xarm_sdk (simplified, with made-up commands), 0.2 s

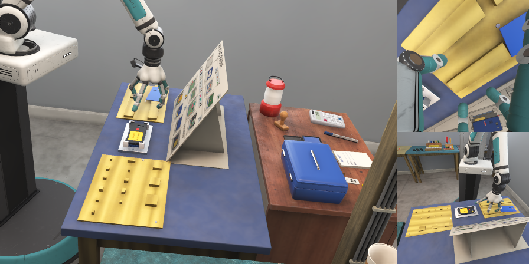R 483 194 58, 0 0 -100, 97 23 0, 84, tips 0 -51 147, 113 -37 129, 29 40 147, -29 40 147, -112 -36 130. Base. Camera 1024 -1135 786, -21 84 -51, 94 31 12
arm.set_servo_cartesian([482.9, 194.0, 58.1, -180.0, 0.2, 103.5])
arm.set_gripper_position(451)
arm.move_thumb(0.0, -51.4, 146.6)
arm.move_index(112.8, -36.8, 129.0)
arm.move_middle(29.1, 39.5, 146.8)
arm.move_ring(-28.9, 40.0, 146.6)
arm.move_little(-111.7, -36.1, 130.3)
base.move(0.0, 0.0, 0.0)

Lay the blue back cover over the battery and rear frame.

arm.set_servo_cartesian([476.3, 226.2, 58.1, -180.0, -0.2, 102.5])
arm.set_gripper_position(422)
arm.move_thumb(0.0, -50.4, 146.6)
arm.move_index(112.8, -35.8, 129.0)
arm.move_middle(28.1, 39.5, 146.8)
arm.move_ring(-28.9, 39.0, 146.6)
arm.move_little(-112.7, -37.1, 129.3)
base.move(0.0, -0.1, 0.0)
